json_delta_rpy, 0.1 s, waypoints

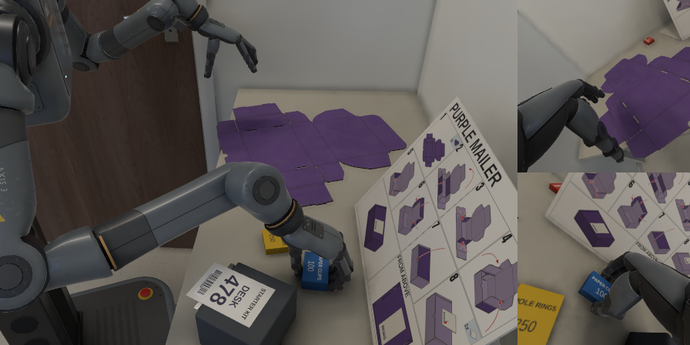R 485 -400 796, 0 0 -100, 90 -43 0, 41, tips 17 15 124, 26 73 124, 6 72 125, -15 72 121. L 488 167 948, 8 -2 -100, -98 18 -9, 96, tips 17 13 122, 29 -106 123, 6 -107 125, -18 -107 121. Base. Camera 236 -865 1394, 24 77 -59, 95 -31 -2

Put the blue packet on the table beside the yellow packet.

{"right": {"position": {"x": -0.1, "y": 0.2, "z": -0.6}, "rotation": {"roll": 0.0, "pitch": 0.1, "yaw": 0.0}, "grip": 0.48, "thumb": {"thumb_x": -0.1, "thumb_y": -2.7, "thumb_z": 0.1}, "index": {"index_x": 0.1, "index_y": 3.1, "index_z": 0.1}, "middle": {"middle_x": 0.0, "middle_y": 3.0, "middle_z": 0.1}, "ring": {"ring_x": 0.0, "ring_y": 3.4, "ring_z": 0.0}}, "left": {"position": {"x": 1.0, "y": -0.2, "z": 0.2}, "rotation": {"roll": -0.2, "pitch": 0.1, "yaw": 0.5}}}
